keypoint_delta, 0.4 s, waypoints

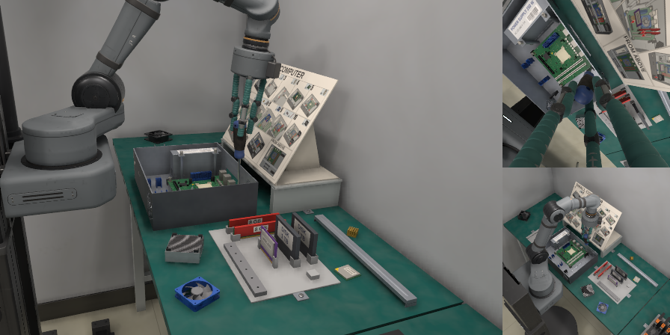R -11 282 1033, -12 99 0, 88 11 47, 34. Base. Camera 491, 2 35 94, 100 -5 0

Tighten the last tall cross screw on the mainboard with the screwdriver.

R495502484537503560479497492 B500499500
